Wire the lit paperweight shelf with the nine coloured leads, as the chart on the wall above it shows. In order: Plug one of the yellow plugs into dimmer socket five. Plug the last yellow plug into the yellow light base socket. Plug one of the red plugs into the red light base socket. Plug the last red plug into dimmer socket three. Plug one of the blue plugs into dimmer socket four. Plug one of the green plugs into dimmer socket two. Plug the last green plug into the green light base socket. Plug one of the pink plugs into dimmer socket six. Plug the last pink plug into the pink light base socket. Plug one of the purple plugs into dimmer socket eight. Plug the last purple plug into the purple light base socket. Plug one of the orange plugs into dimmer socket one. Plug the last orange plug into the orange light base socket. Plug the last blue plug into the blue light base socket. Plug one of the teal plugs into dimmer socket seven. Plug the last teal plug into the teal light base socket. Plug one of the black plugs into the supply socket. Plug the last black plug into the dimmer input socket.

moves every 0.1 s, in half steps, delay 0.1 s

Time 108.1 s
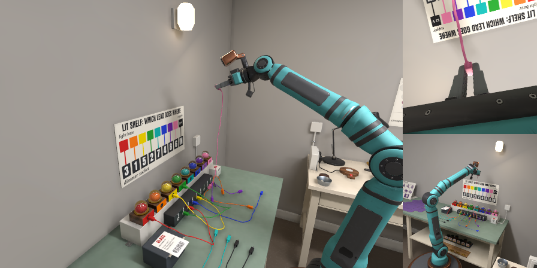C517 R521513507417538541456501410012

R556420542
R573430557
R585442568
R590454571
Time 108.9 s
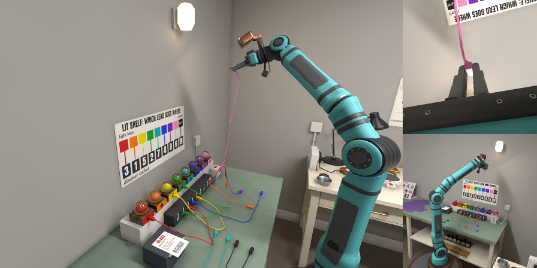C517 R542495525416537540457500410012

R589518572
R589530572
R585542568
R578548561
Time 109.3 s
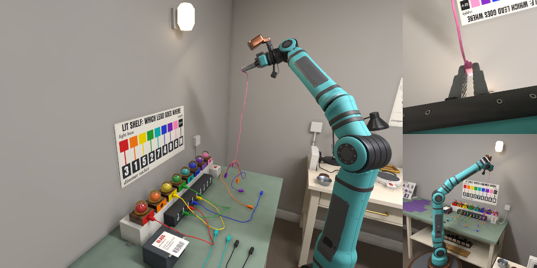C517 R559498539416537540457500410012

R554536541
R529520521
hold
hold
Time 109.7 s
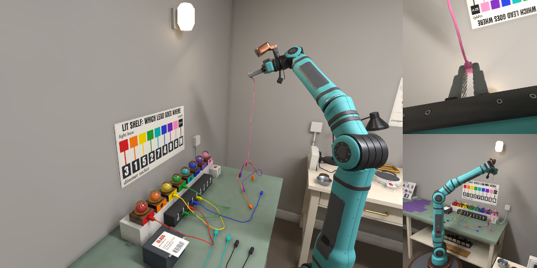C517 R567504546416537540457500410012

hold
hold
hold
R500498496
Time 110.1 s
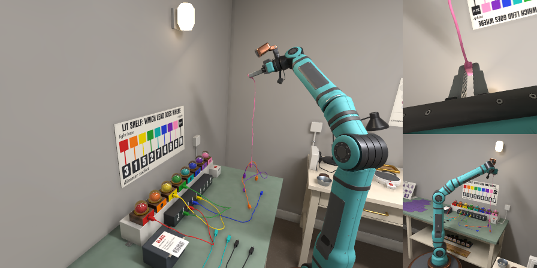C517 R567504546417537540457500410012

R500498493
hold
hold
hold
